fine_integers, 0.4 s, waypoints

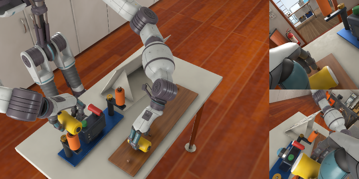R 556 -371 313, 0 6 -100, 4 100 6, 47, tips 21 25 153, 34 92 155, 9 92 154. L 722 -146 90, 0 -9 -100, -1 100 -9, 62, tips 22 -17 153, 34 -99 155, 9 -99 154. Base. Camera 1124 -718 1080, -43 57 -70, 80 60 0
55624,-37118,31308,665,31376,939,4717,2072,2452,15313,3367,9226,15450,868,9191,15428,72216,-14554,8989,193,-31331,1364,6151,2159,-1714,15301,3385,-9878,15452,925,-9931,15444,0,0,0

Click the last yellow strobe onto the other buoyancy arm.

55649,-37135,29010,662,31375,938,3272,2439,6353,14106,3139,7231,14952,812,7282,14796,72206,-14684,7515,199,-31366,1363,6148,2167,-1767,15299,3382,-9811,15453,921,-9858,15439,-27,-1,-5
